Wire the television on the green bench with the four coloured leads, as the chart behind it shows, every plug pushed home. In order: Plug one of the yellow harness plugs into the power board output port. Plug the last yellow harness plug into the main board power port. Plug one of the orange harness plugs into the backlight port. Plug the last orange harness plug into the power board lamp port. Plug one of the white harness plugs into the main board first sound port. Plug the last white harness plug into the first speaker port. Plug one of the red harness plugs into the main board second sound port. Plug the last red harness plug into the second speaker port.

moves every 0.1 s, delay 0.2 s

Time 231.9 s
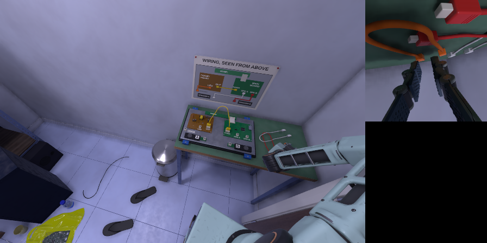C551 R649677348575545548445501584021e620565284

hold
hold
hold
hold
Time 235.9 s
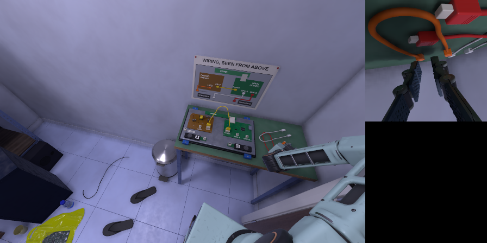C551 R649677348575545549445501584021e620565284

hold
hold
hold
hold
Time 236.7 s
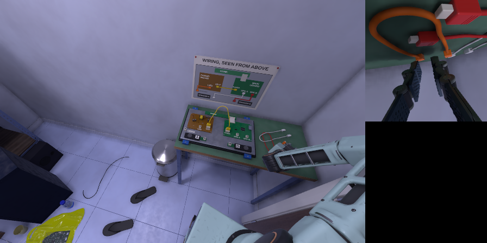C551 R649677348575545549445501584021e620565284

hold
hold
hold
hold
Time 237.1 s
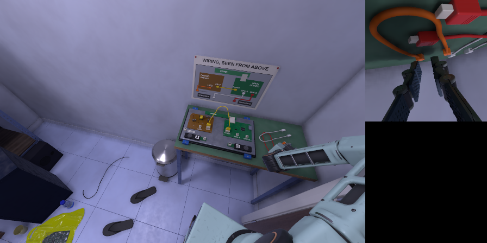C551 R649677348575545549445501584021e620565284

hold
hold
hold
hold
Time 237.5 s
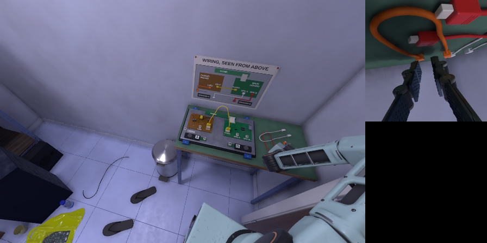C551 R649677348575545549445501584021e620565284

hold
hold
hold
hold
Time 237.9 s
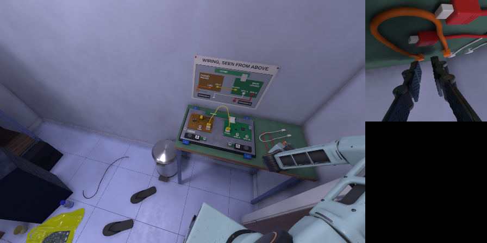C551 R649677348575545549445501584021e620565284

hold
hold
hold
hold
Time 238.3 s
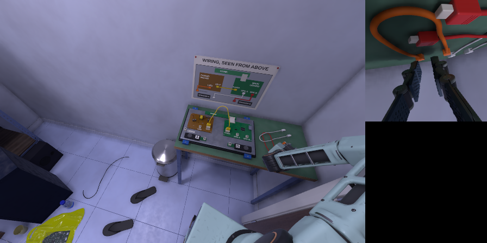C551 R649677348575545549445501584021e620565284

hold
hold
hold
hold
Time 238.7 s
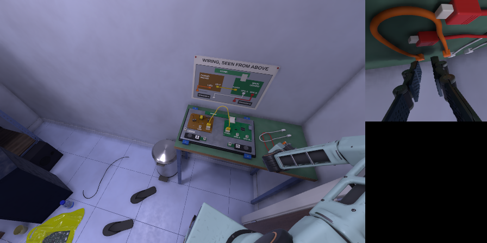C551 R649677348575545549445501584021e620565284

hold
hold
hold
hold
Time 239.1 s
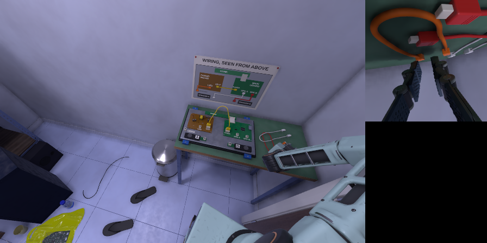C551 R649677348575545549445501584021e620565284

hold
hold
hold
hold
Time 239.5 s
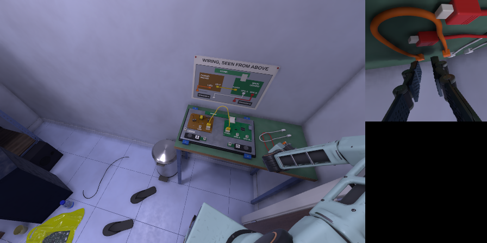C551 R649677348575545549445501584021e620565284

hold
hold
hold
hold
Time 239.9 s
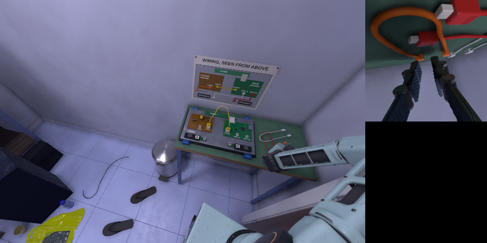C551 R649677348575545549445501584021e620565284

hold
hold
hold
hold
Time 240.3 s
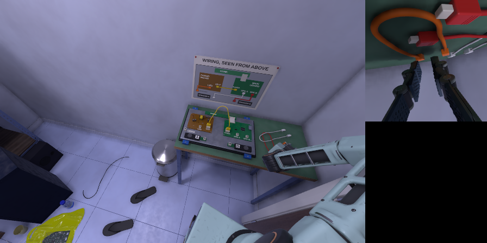C551 R649677348575545549445501584021e620565284

hold
hold
hold
hold
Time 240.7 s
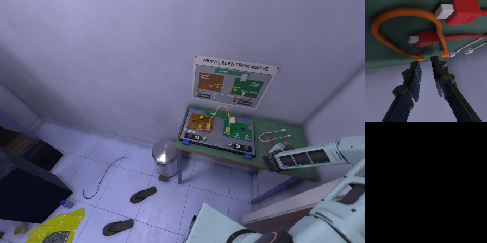C551 R649677348575545548445501584021e620565284

hold
hold
R505502496500501502500
R503499497500502503500
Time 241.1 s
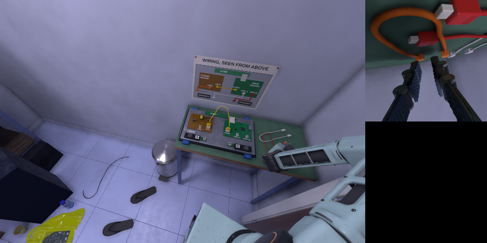C551 R649677348575545548445501584021e620565284

R501494499499505505500
R503502499500500501500
hold
hold
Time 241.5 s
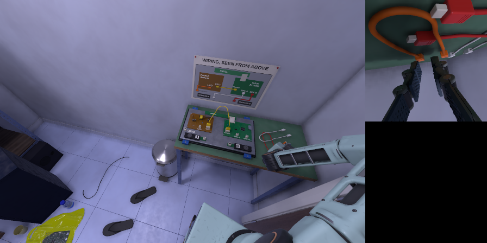C550 R648677348574547548446501584021e619564284

hold
hold
R503502500
Re497498504
Re494496507
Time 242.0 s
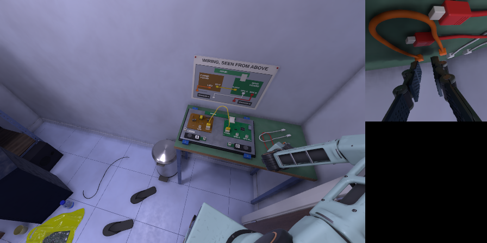C550 R648677349574547548446500584021e619564284

Re492496509
hold
R502503500e492495509
hold
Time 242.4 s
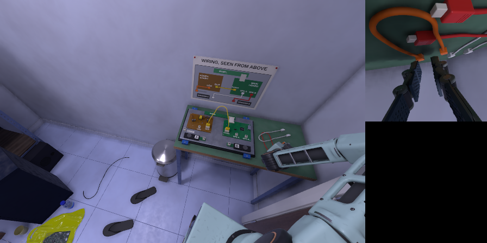C550 R647677349574547548446500584021e618564286

R500501501e503502497
R500501500
hold
Re491495510
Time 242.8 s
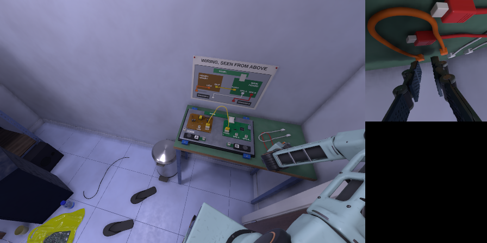C550 R647678349574547548446500584021e616563287

Re481490520
R499502500e477489523
Re476491523
Re475492522
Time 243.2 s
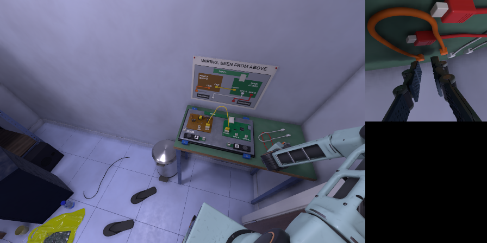C550 R647678349574547548446500584021e612561291

Re481495516
hold
hold
hold
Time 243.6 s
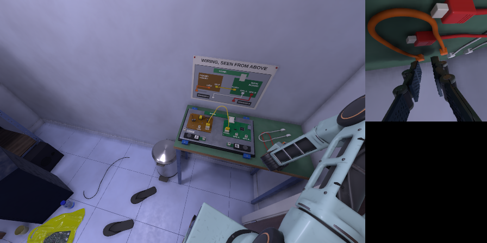C550 R647677349574547548446500584021e603558299

R499498500499501502500
R498493500499502503500e504489491
R495483502498504506500e507478481
R493474503495507509500e503466476
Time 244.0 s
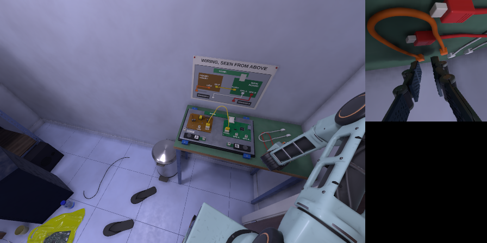C550 R646677349574548547446500584021e602557299

R490468505493509512500e489457480
R488467506493511514500e478456486
R489474506494509511500
R492484504496506507500
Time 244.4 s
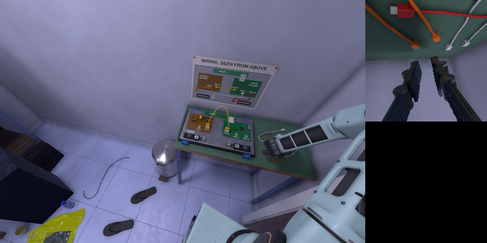C550 R643667350571560537455499589021e602544291

R497492502498503504500
R499497501
R500500500500501500500
hold
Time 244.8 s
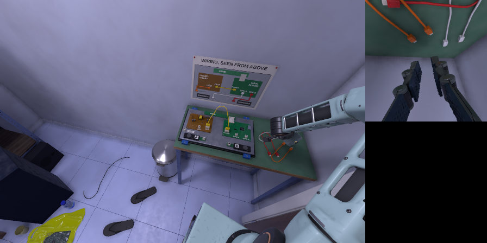C550 R640659352566570526464500593021e595534288

hold
hold
hold
R501500500
R502500501 B499501500
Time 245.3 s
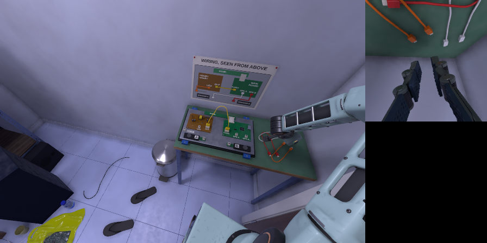C550 R640659352567570525465500594021e595534288

R504500502 B497502500
R505500502 B496503500
R506500502 B494505500
R508500503 B493506500
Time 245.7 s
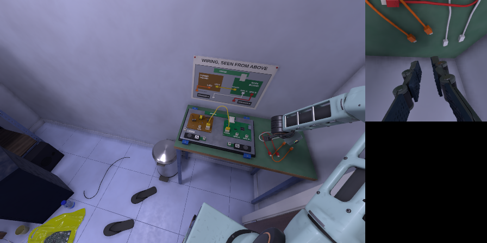C550 R641659353567570525465500594021e596534289

R510499503 B492507500
R511499503 B491507500
R512501504 B490508500
R513500505 B489509500
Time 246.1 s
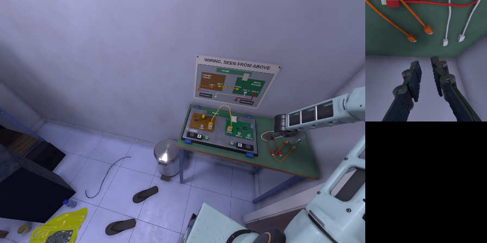C550 R645659354567570525465500594021e597535289

R514500505 B489510500
R514500505 B489510500
R514500505 B488510500
R515499505 B488510500
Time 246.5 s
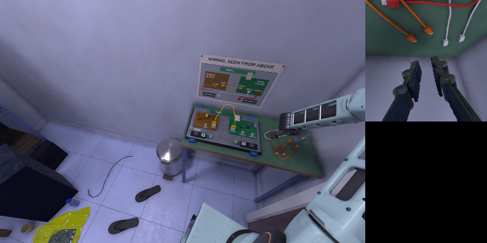C550 R651659356567570525465500594021e599536289

R514500505 B488510500
R514501505 B488510500
R514500505 B488510500
R514499505 B489510500
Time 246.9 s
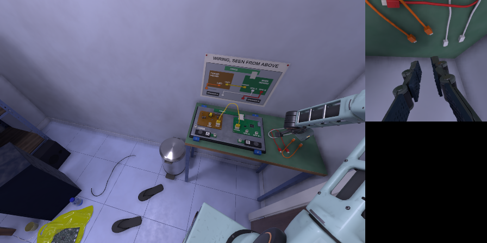C550 R657659359567570525465500593021e600538289

R512500504 B490509500
R511500504 B491508500
R511500504 B491507500
R509500504 B492506500
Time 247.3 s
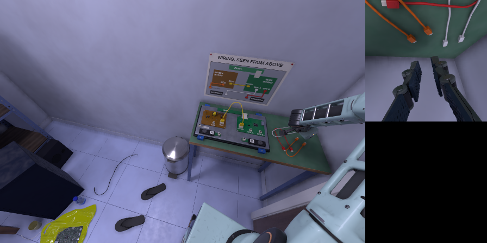C550 R663659361567570525464500593021e602541289

R507500503 B493505500
R506500502 B495504500
R504500501 B497503500
R503500501 B498502500
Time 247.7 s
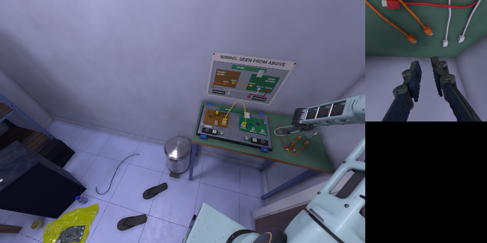C550 R667659362567570526464500593021e603542289

hold
hold
hold
R502504499500498500515
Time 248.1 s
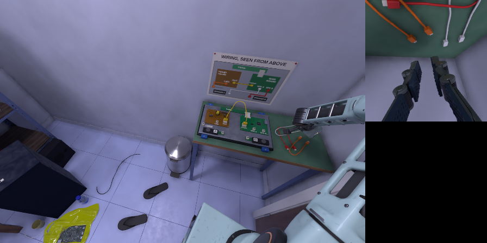C550 R668659363567570526464500593021e603543289

R504508496501495499500
R508515493501491498500
R511520491501487498500
R511523490502485497500
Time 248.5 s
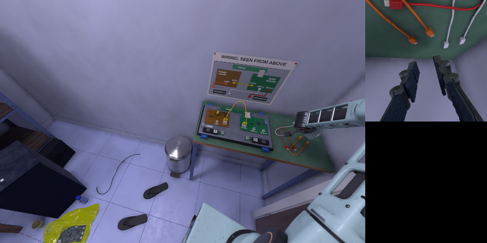C550 R669661361566569530459500591034e604543288

R511522490503486497500
R507517494502489498500
R505511496502493498500
hold
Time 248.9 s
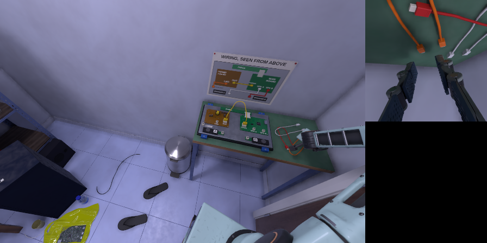C550 R674671357562566543442500582036e614550280

R501501499500499500500
hold
hold
R500500500500500500485
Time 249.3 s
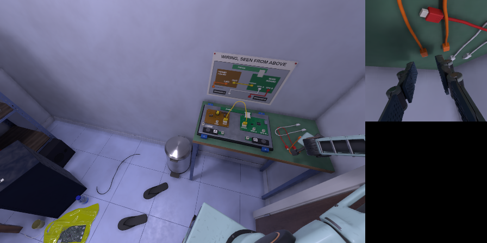C550 R675673356560565547439500579036e618554276

R501501501
R502503501500499500500
R502504501
R502504501500499500500
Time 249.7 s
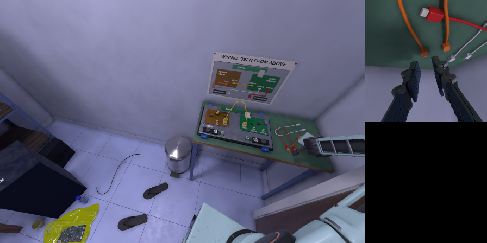C550 R675673356560565547438500579021e618554276

R502504501
R502504501500499500500
R502504501
R501504502
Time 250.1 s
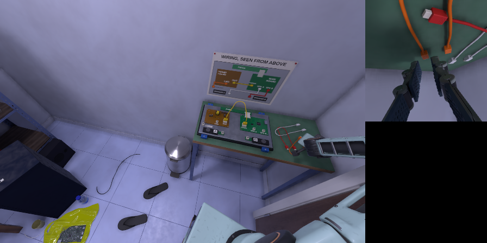C550 R676675357559565548437500578021e619556276

R501504502
R501504502
R501503501
R501503501
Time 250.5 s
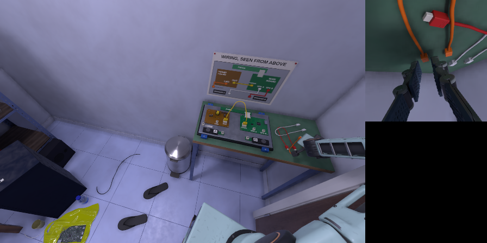C550 R677677357559565548437500578021e620558276

R501504501
R501504502
R502503502
R501503501
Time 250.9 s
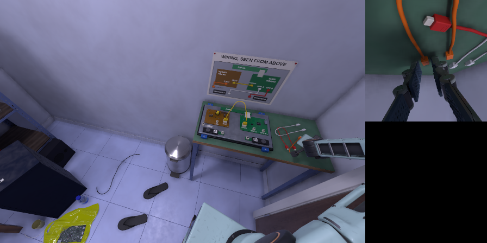C550 R677679358559565548437500577021e620559277

R501504501
R501504502
R500500500
hold
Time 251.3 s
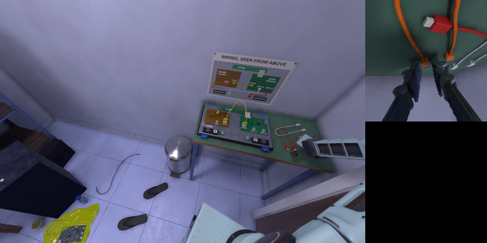C550 R678679359559564548437500577021e621561277

hold
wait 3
R500500500500500500479
hold
hold
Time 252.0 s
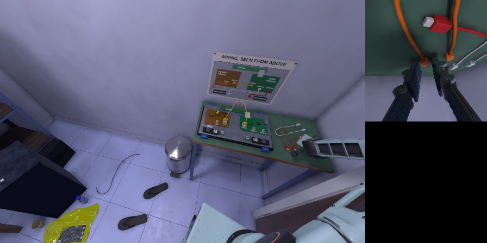C550 R677679358559565548437500577021e621560277

hold
hold
hold
hold
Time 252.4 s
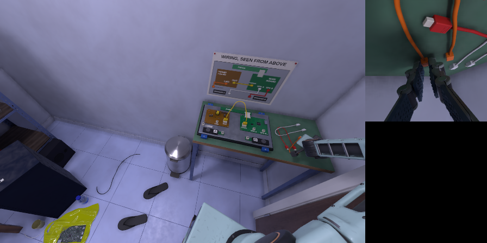C550 R677679358559565548437500577011e621560277

hold
R500498500
R500496500499499499500
R499493500498497498500
R498489500496495497500
R498485499494493496500
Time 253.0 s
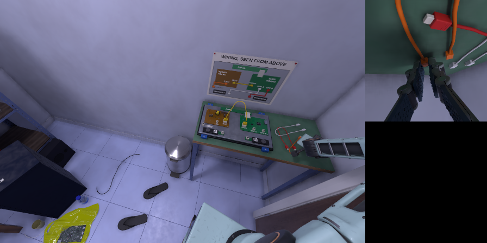C550 R677678358559565548436502577011e620560277

R498483499492491495500
R497480500490488494500
R495477500488485492500
R494476500487483491500
